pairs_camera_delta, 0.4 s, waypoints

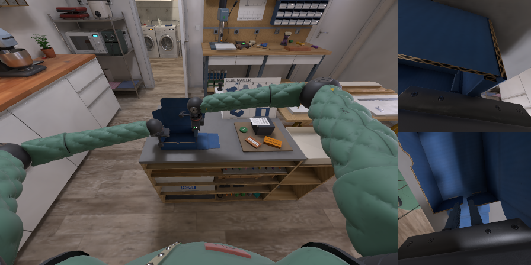R -19 5 837, -1 69 72, -2 -72 69, 20. L -237 23 895, -1 24 97, -100 1 -2, 9. Base. Camera 1430, 0 -71 -71

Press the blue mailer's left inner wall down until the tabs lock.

R: position x=+4 y=-2 z=-6 rotation rx=-0.1 ry=-1.4 rz=-0.8 grip=-20 | L: position x=+0 y=+14 z=+16 rotation rx=+2.0 ry=+0.0 rz=+0.0 grip=-3 | base forward=+0 left=+0 turn_left=+0.0
